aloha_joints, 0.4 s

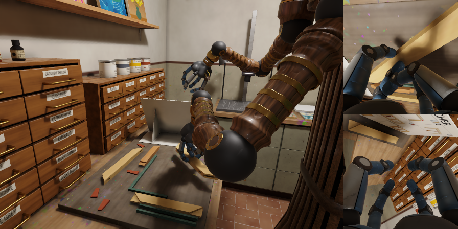R joints 86 63 -94 142 35 -92 63, 584 -386 1208, 59 -16 -79, 76 -22 61, 50, tips 0 -35 179, 34 0 179, 0 34 179, -34 0 179. L joints 49 47 -111 121 40 -89 28, 471 21 955, 11 -14 -98, -65 74 -17, 0, tips 0 -33 122, 28 0 179, 0 -1 161, -28 0 180. Torso joints 545. Base. Camera 331 886 1423, 26 -92 -29, -96 -28 2
[0.862, 0.823, -1.931, 2.120, 0.691, -1.545, 0.489, 0.00, 0.000, -0.033, 0.122, 0.028, 0.000, 0.179, 0.000, -0.001, 0.161, -0.028, 0.000, 0.180, 1.509, 1.099, -1.649, 2.483, 0.602, -1.609, 1.094, 0.25, 0.000, -0.035, 0.179, 0.034, 0.000, 0.179, 0.000, 0.034, 0.179, -0.034, 0.000, 0.179, 0.545, 0.000, 0.000, 0.000]

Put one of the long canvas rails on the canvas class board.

[0.848, 0.687, -1.828, 2.073, 0.544, -1.680, 0.853, 0.00, 0.000, -0.034, 0.121, 0.021, 0.000, 0.176, 0.000, 0.009, 0.155, -0.022, 0.000, 0.177, 1.509, 1.099, -1.649, 2.483, 0.602, -1.609, 1.094, 0.26, 0.000, -0.035, 0.179, 0.034, 0.000, 0.179, 0.000, 0.034, 0.179, -0.034, 0.000, 0.179, 0.545, 0.000, 0.000, 0.000]
